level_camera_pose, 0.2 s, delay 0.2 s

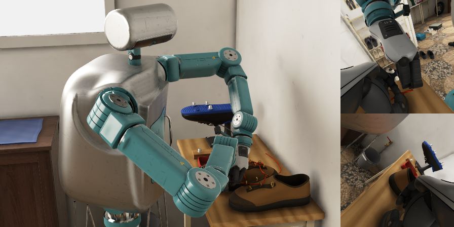R 160 742 1381, 20 98 3, -14 0 99, 4, tips 18 33 106, 18 61 108, 6 43 74. L 185 744 1414, -31 95 -4, -14 0 99, 0, tips 18 -40 107, 19 -51 108, 7 -45 63. Base. Camera 817, -1 32 95, 100 2 0
R540686595520598503486500599004t500500500i500500500m500500500 L546686603469595496486500599000t500500500i500500500m500500500 B500500500

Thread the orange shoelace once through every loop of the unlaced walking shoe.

R541683578520598503486500599004m500501500 L544667602464593495486500599000t501493496i501507496
